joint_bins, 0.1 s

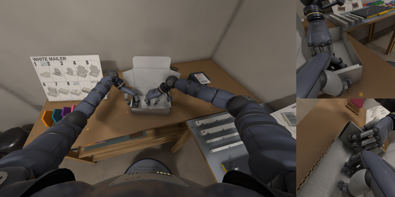R joints 65 29 -83 83 94 -54 -44, 521 -23 17, 0 0 -100, 2 100 0, 22, tips 15 28 124, 21 65 125, 4 65 125, -12 66 122, -27 68 110. L joints 46 20 -37 66 88 -102 -49, 489 109 43, -50 -5 -87, -2 100 -4, 11, tips 15 -38 122, 21 -63 124, 4 -65 124, -12 -67 121, -27 -70 109. Torso joints 700. Base. Head 1 52. Camera 122 1 585, 62 1 -79, 1 -100 0

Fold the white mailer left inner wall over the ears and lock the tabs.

128 128 128 128 128 128 128 63 128 128 128 128 129 128 128 128 128 128 128 128 128 128 128 128 128 128 128 128 128 128 1 128 127 128 128 128 128 128 128 128 128 128 128 128 128 128 128 128 128 128 128 128
